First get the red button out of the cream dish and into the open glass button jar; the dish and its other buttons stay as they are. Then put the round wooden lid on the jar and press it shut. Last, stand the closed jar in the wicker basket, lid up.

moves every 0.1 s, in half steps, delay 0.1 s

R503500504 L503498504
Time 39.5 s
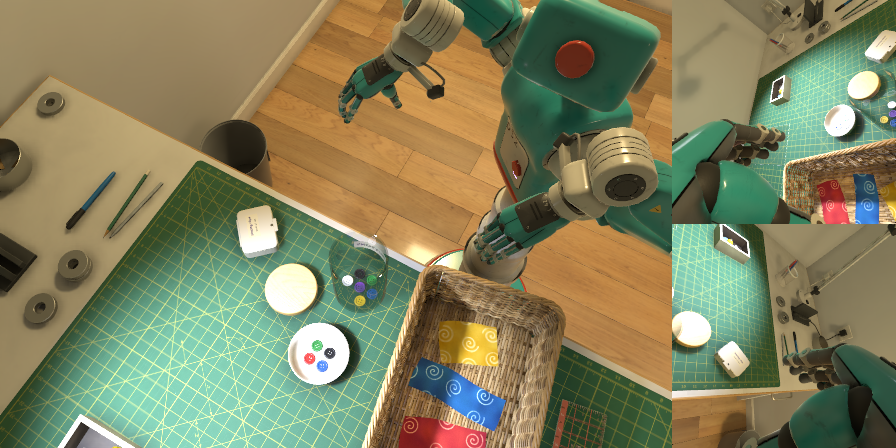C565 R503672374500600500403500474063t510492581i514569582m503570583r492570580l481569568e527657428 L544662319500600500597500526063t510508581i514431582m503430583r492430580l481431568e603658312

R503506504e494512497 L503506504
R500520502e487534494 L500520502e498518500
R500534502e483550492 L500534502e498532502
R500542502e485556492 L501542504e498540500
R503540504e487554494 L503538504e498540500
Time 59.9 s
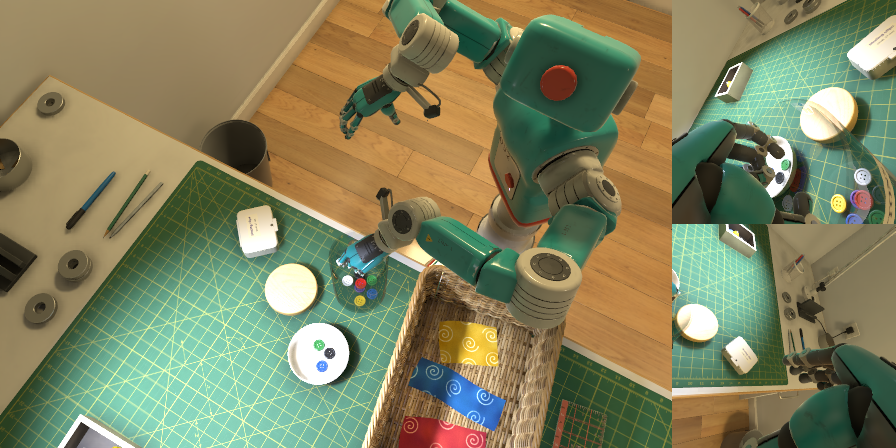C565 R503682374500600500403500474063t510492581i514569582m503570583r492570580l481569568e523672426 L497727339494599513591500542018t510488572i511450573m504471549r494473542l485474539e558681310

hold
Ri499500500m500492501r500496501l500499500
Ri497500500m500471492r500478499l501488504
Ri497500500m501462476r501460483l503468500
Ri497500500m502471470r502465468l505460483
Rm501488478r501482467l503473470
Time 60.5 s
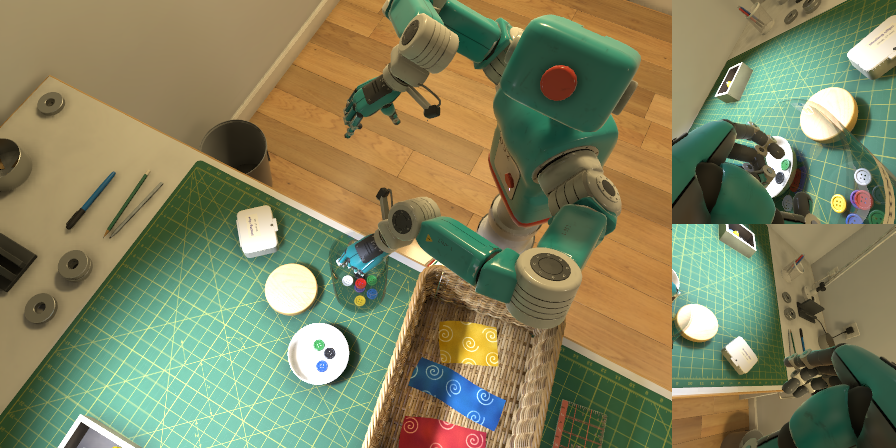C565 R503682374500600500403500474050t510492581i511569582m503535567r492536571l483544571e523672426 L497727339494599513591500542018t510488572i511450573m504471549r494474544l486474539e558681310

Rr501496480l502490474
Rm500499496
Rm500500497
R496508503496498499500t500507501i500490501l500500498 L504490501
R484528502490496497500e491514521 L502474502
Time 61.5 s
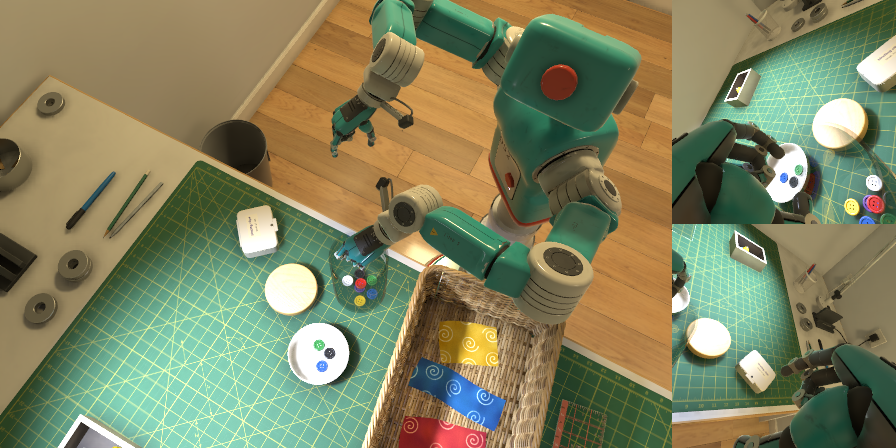C565 R492699373507598480406499466027t510505582i510556583m504529549r494526543l486526539e516686436 L496715337493599514590500543018t510488572i511450573m504471549r494474544l486474539e561678310

R452590476471486494500r500500501l501500500 L488470473509492505500
R457586467473488494500 L491480479506494503500
R462582459477490495500m500500501 L497490490502496502500
R467580452479492495500
R470576445479492497500
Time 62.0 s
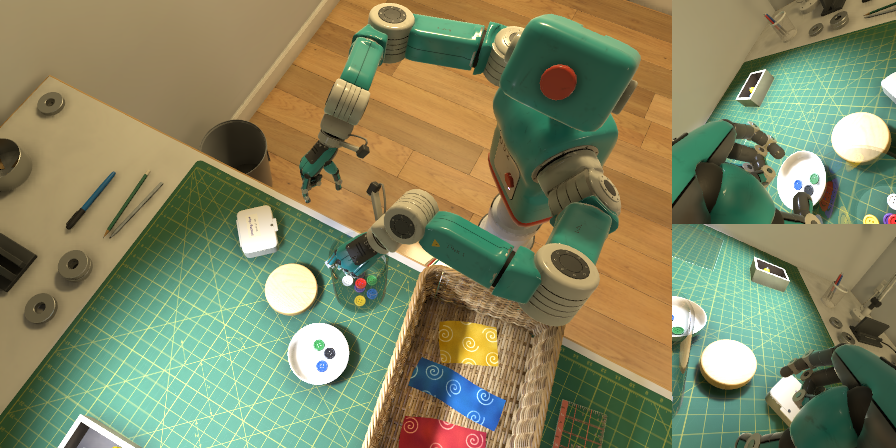C565 R480723363516589458410496456032t510502582i510560583m504529549r493526544l486526539e513704433 L493709332490598518588500548018t510488572i511450573m504471549r494474544l486474539e562678310

R474574443481492496500
R476572445483492496500
R479568452485494496500
R487564465490496499500
R495558476
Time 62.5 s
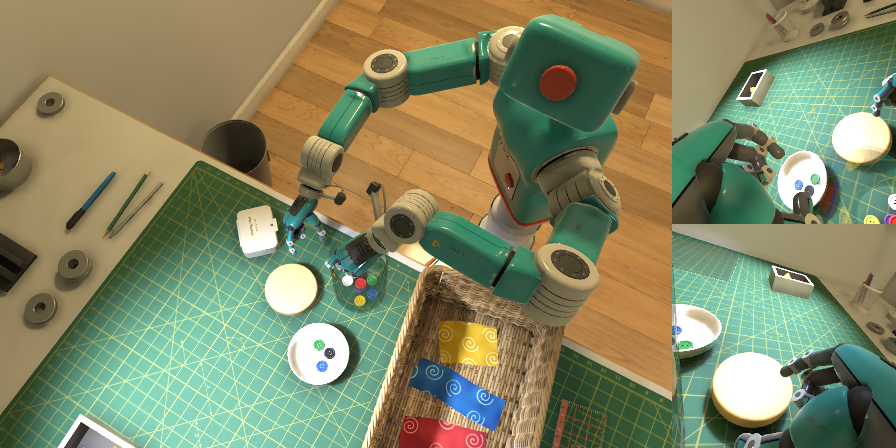C565 R472743348523581446413492451032t510502582i510560583m504529549r493526544l486526539e514716418 L493709332490598518588500548018t510488572i511450573m504471549r494474544l486474539e562678310

R498550484498500500500
R501536490
R504516497
hold
hold
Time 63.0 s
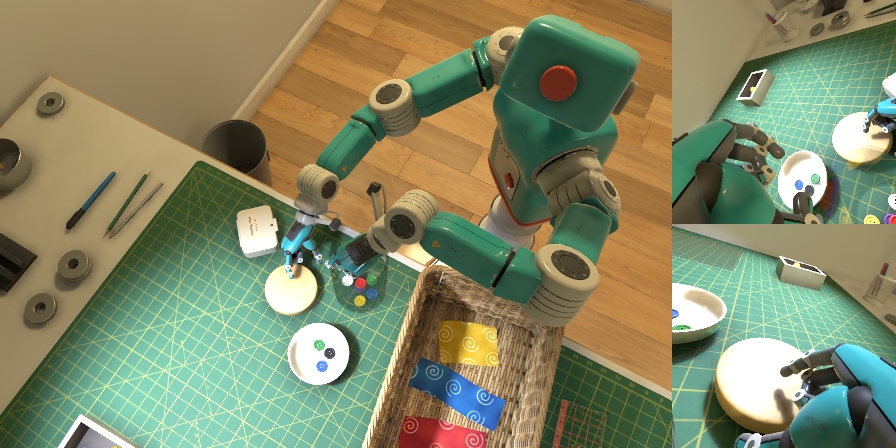C565 R471753344523580445414491451032t510502582i510560583m504529549r493526544l486526539e516720411 L493709332490598518588500548018t510488572i511450573m504471549r494474544l486474539e562678310

hold
hold
Rt500502500i504498500m500495498r500495500l501497502
hold
hold
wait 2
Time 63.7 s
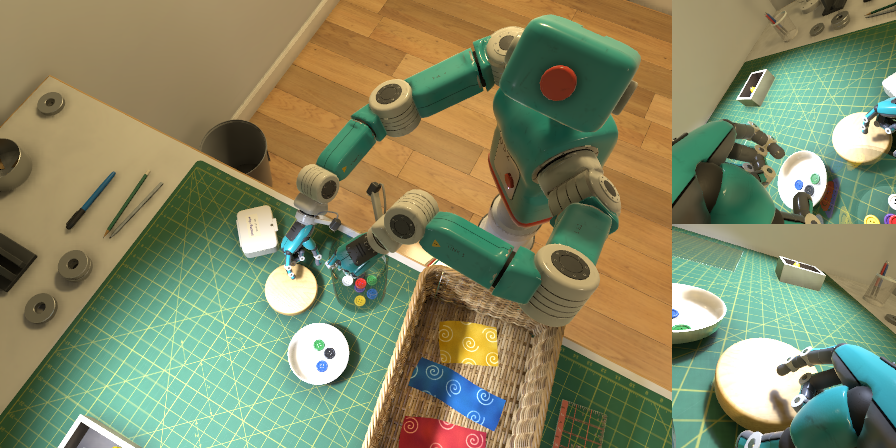C565 R471753344523580445414491451027t510504582i514558583m504524547r494522545l487523541e516720411 L493709332490598518588500548018t510488572i511450573m504471549r494474544l486474539e562678310

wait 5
R507510505
R507522505502500500500
R507520505
R507512507
R513506518
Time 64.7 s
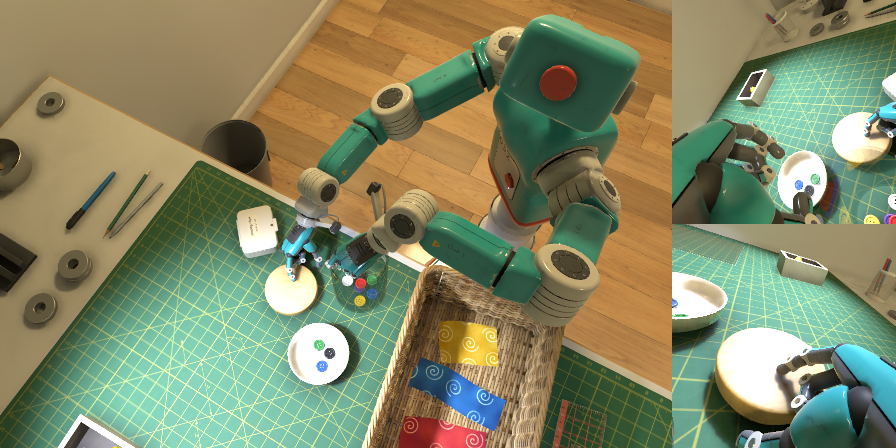C565 R471756345523581446413491451027t510504582i515558583m504524547r494522545l487523541e517722409 L493709332490598518588500548018t510488572i511450573m504471549r494474544l486474539e562678310

R518506530i498499500
R524504545i496495501
R530502555i494490501
R532502558
R530504560
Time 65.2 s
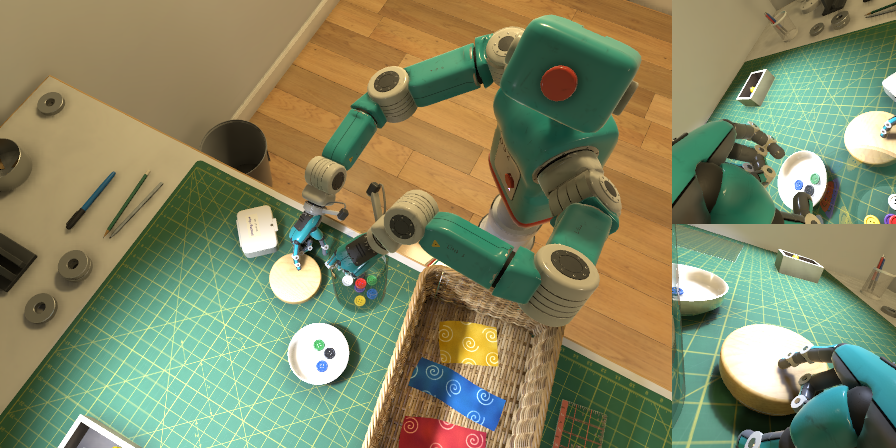C565 R476757356522581445414490451029t510504582i514561583m504524547r494522545l487523541e515723427 L493709332490598518588500548018t510488572i511450573m504471549r494474544l486474539e562678310

R520504562
R508504561
R498506563
R494506561
R490506562
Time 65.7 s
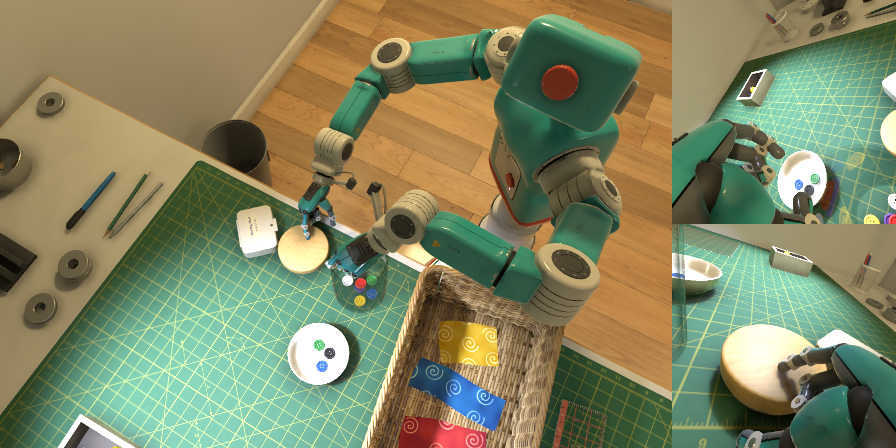C565 R477757370522581445414490450028t510504582i514561583m504524547r494522545l487523541e518723441 L493709332490598518588500548018t510488572i511450573m504471549r494474544l486474539e561678310

R488506562
R491506554
R494504543
R498496527
R502486512
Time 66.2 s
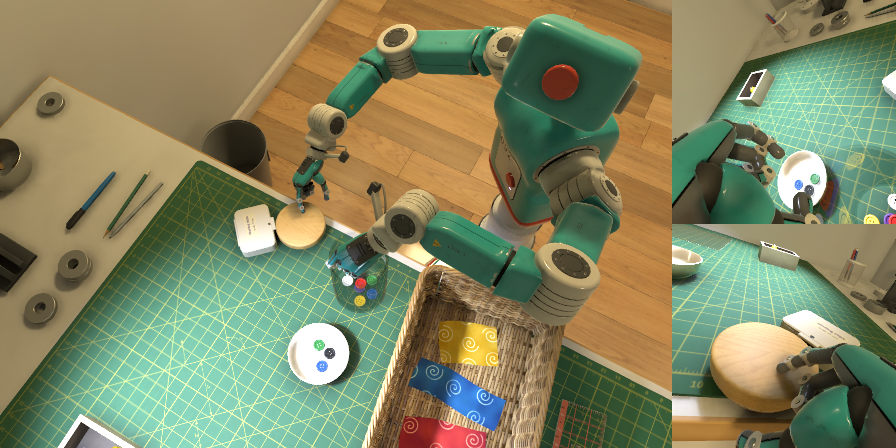C565 R474756382522581445414490451027t510504582i514559583m504524547r494522545l487523541e520722447 L493709332490598518588500548018t510488572i511450573m504471549r494474544l486474539e561678310

R503472508i497494500
R503464508
R505474505
hold
hold
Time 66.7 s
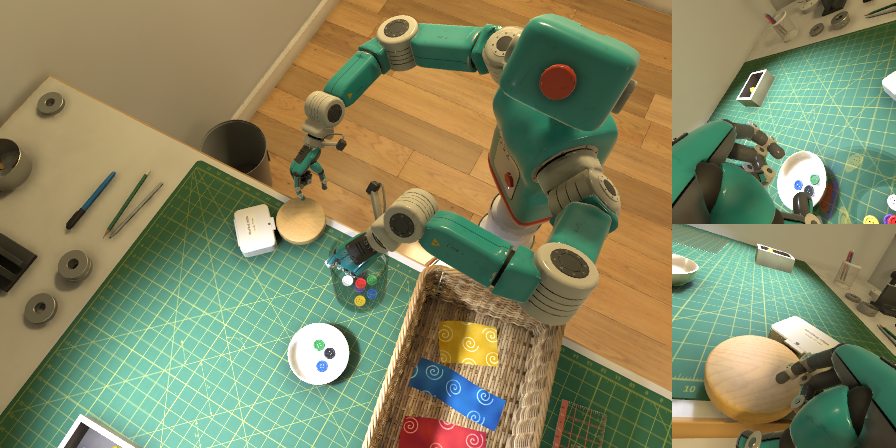C565 R474751384523581446413492451024t510504582i510552583m504524547r494522545l487523541e520720449 L493709332490598518588500548018t510488572i511450573m504471549r494474544l486474539e562678310

R502498500
hold
R502498500 L501500504t499505500i499495500
R492498501504502499500 L493504521502496502500t499511500i499490500
R480500503510506499500 L481506541502492502500e466488531
R476502505512508496500 L470510561502490502500t500506500e452486547
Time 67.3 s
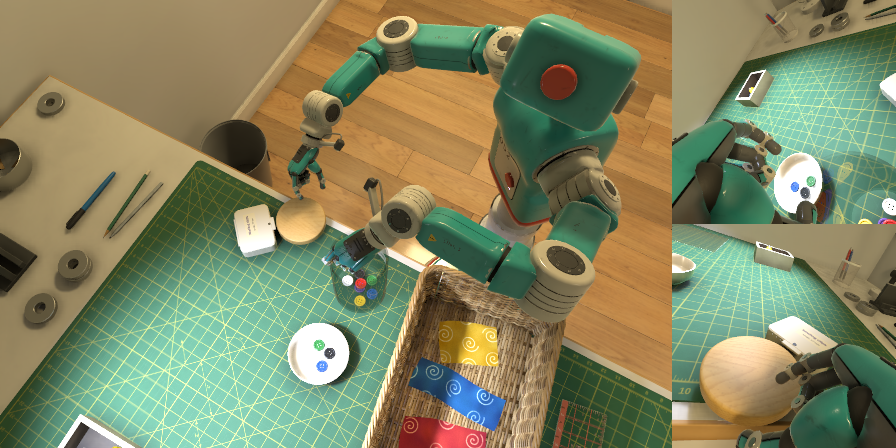C565 R471751384523583449412495453024t510504582i510552583m504524547r494522545l487523541e519719447 L490710338488598519586500552032t509498572i510441573m504471549r494474544l486474539e558677313

R476502505512508496500 L464512574504486501500e443492558
R475502505512508498500 L460516580506484501500e438500567
R474500503512508498500 L459520582506484503500e439506573
R478500503512506498500 L464534574504486503500
R482498502512506498500 L472552558504488503500
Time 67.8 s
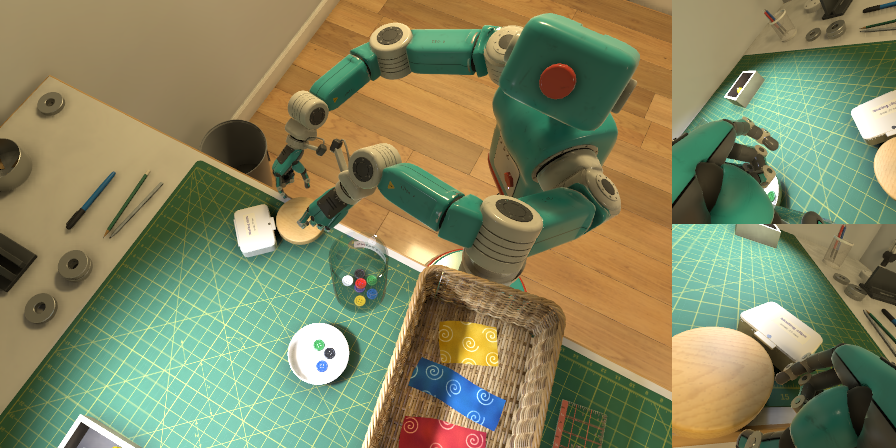C565 R463752386522587456409501458024t510504582i510552583m504524547r494522545l487523541e516717440 L479716357485597521579499562033t510499572i510440573m504471549r494474544l486474539e544676330

R490498501 L484568534
L494576515
L500580502e478552501
L506582497e479560495
L505578495e483560494
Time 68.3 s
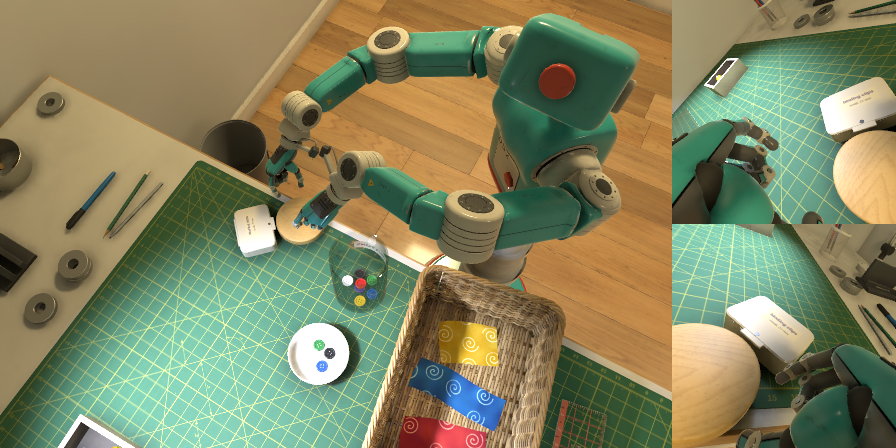C565 R462752386521588458409503459024t510504582i510552583m504524547r494522545l487523541e515716438 L476737362483596522577499564033t510499572i510440573m504471549r494474544l486474539e537688333

L505574495e486554500
L505562495e490550499
R506498499 L505546495e492544499
L504526497e494528501
L504508497e497514504
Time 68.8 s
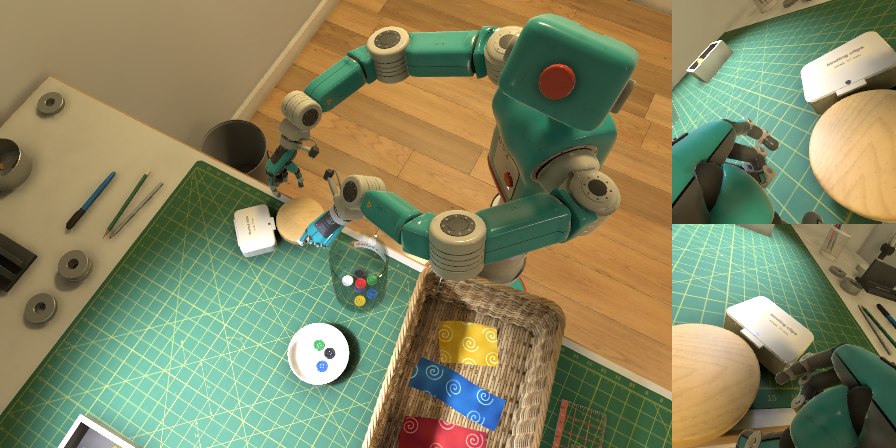C565 R462752386521588458409503459024t510504582i510552583m504524547r494522545l487523541e515716438 L477751362483596522577499564033t510499572i510440573m504471549r494474544l486474539e535699332

hold
hold
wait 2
R508498499
R510496499 L506498497
L505498495
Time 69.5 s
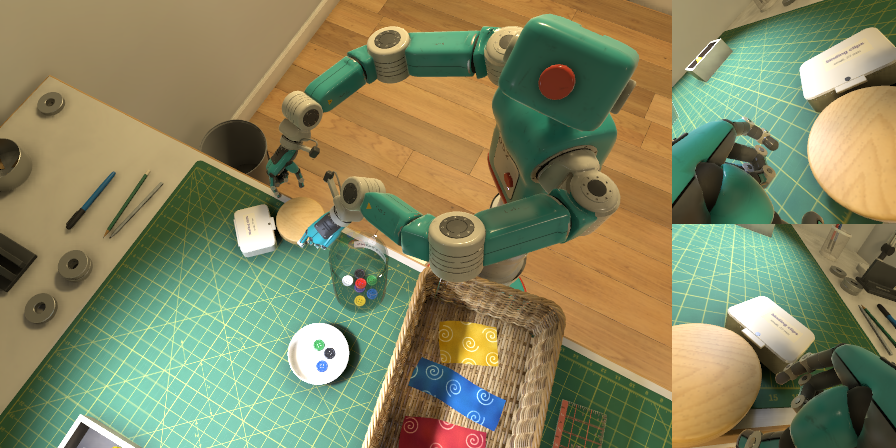C565 R462752386521588458409503459024t510504582i510552583m504524547r494522545l487523541e515716439 L477751361483596522577499564033t510499572i510440573m504471549r494474544l486474539e535699332

hold
hold
R506498499 Lt501500501i501501501m500502500r500501500l501501501
Lt502499505i504507504m500505499r500505500l502503502
Lt502493506i504507505r500504500
Lt501490503i503507504l501502501
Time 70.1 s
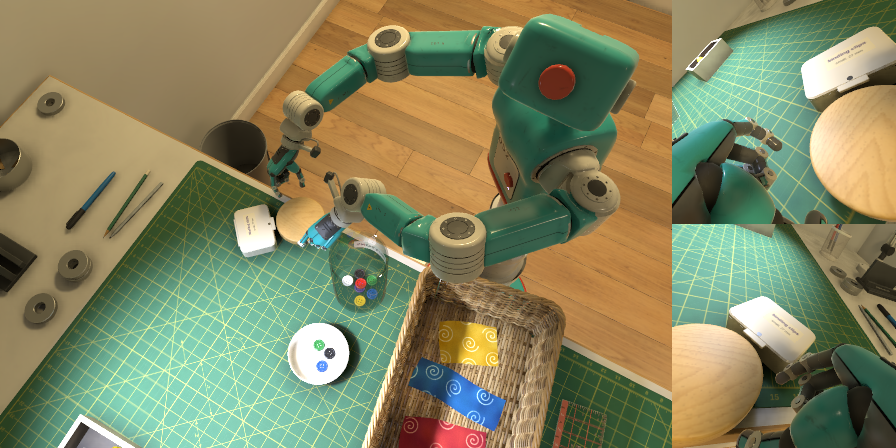C565 R462751386521588458409503459024t510504582i510552583m504524547r494522545l487523541e515716439 L477751361483596522577499564027t511497577i513445577m504475548r494477545l487477541e535699331

Lt500493502i501506503
Lt499497502i500502503
Li500499503
Lt499502502i500496502
Lt499504502i500495502
